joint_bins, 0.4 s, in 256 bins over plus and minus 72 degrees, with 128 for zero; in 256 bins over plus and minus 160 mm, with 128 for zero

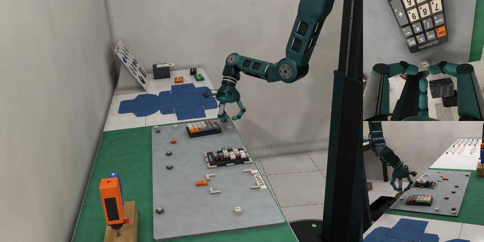R joints 62 11 84 40 -100 85, 305 -278 53, 0 0 -100, -79 -62 0, 24, tips 0 -21 137, 18 10 137, -18 10 136. Torso joints 791. Base. Camera 787 1029 663, -19 -90 -39, -96 25 -9

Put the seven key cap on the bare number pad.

129 129 126 128 128 126 43 128 128 128 128 128 128 128 128 128 128 128 128 128
